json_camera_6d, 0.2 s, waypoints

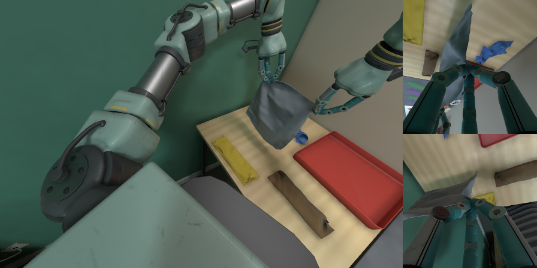R 368 -78 414, -5 49 87, -38 79 -47, 0, tips 0 -6 148, 7 2 149, -6 7 149. L 270 -225 534, 29 69 66, 9 -71 70, 2, tips 0 9 148, 8 -4 149, -8 -6 149. Base. Camera 590, 0 -64 -77
{"right": {"position": [0.368, -0.078, 0.414], "rotation": [0.922, 0.357, -0.151, -0.385, 0.793, -0.472], "gripper": 0.000, "thumb": [0.000, -0.006, 0.148], "index": [0.007, 0.002, 0.149], "middle": [-0.006, 0.007, 0.149]}, "left": {"position": [0.270, -0.225, 0.534], "rotation": [-0.951, 0.146, 0.271, 0.091, -0.709, 0.700], "gripper": 0.002, "thumb": [0.000, 0.009, 0.148], "index": [0.008, -0.004, 0.149], "middle": [-0.008, -0.006, 0.149]}, "base": [0.000, 0.000, 0.000]}

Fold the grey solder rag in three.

{"right": {"position": [0.377, -0.079, 0.419], "rotation": [0.922, 0.355, -0.158, -0.386, 0.801, -0.458], "gripper": 0.006, "thumb": [0.000, 0.007, 0.141], "index": [-0.011, -0.006, 0.137], "middle": [0.012, -0.007, 0.137]}, "left": {"position": [0.277, -0.225, 0.542], "rotation": [-0.942, 0.163, 0.293, 0.084, -0.731, 0.677], "gripper": 0.003, "thumb": [0.000, -0.006, 0.141], "index": [-0.010, 0.006, 0.138], "middle": [0.010, 0.006, 0.138]}, "base": [0.000, 0.000, 0.000]}
